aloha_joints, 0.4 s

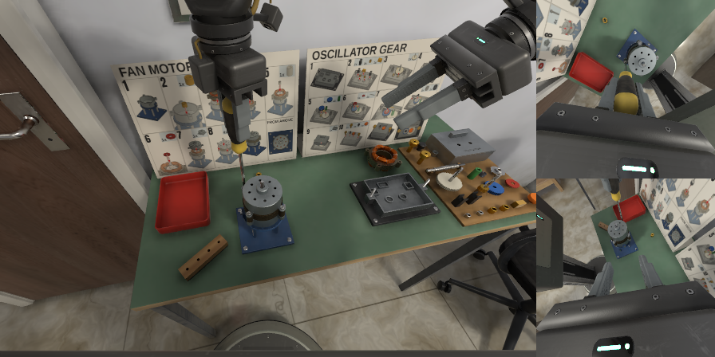R joints 130 59 -99 120 -49 44 91, 425 -196 316, 0 71 -71, 100 -1 0, 46. L joints 149 5 -121 107 -46 50 -40, 426 51 283, 0 0 -100, -82 -58 1, 29. Torso joints 617. Base. Head 0 50. Camera 127 0 509, 64 0 -77, 0 -100 0
[2.609, 0.089, -2.118, 1.870, -0.810, 0.868, -0.693, 0.26, 2.264, 1.030, -1.724, 2.093, -0.854, 0.768, 1.584, 0.42, 0.617, 0.000, 0.000, 0.000, -0.001, 0.873]

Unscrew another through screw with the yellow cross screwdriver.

[2.634, 0.072, -2.154, 1.871, -0.761, 0.880, -1.728, 0.00, 2.264, 1.030, -1.724, 2.093, -0.854, 0.767, 1.585, 0.42, 0.617, 0.000, 0.000, 0.000, -0.001, 0.873]
